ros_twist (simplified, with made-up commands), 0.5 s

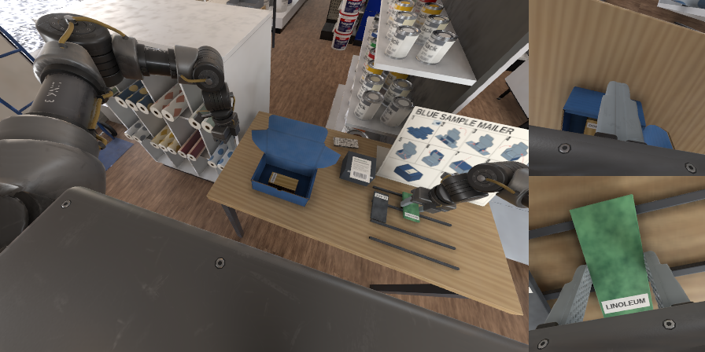R 556 -454 25, 14 -1 -99, -4 -100 0, 55. L 514 288 164, -1 -5 -100, 100 -1 0, 0. Base. Camera 115 22 684, 50 17 -85, 31 -95 0

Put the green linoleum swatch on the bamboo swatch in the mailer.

right_twist: {linear: {x: -0.010, y: 0.036, z: 0.117}, angular: {x: 0.00, y: 0.00, z: 0.03}}
right_gripper: {position: 0.040}
left_twist: {linear: {x: 0.000, y: 0.000, z: 0.000}, angular: {x: 0.00, y: 0.00, z: 0.00}}
left_gripper: {position: 0.000}
cmd_vel: {linear: {x: 0.000, y: 0.000}, angular: {z: 0.000}}
